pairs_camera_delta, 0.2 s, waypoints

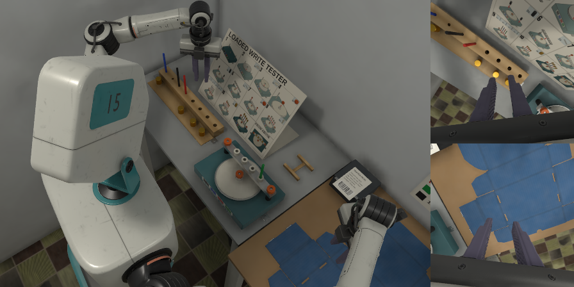R 327 283 970, -2 55 84, 11 83 -54, 40. L -48 -234 1294, -1 56 83, 99 13 -7, 24. Base. Camera 1997, 2 -56 -83

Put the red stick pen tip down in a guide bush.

R: position x=+0 y=+0 z=+0 rotation rx=-0.1 ry=+0.0 rz=+0.0 | L: position x=-31 y=-20 z=+41 rotation rx=+0.2 ry=-0.2 rz=+0.0
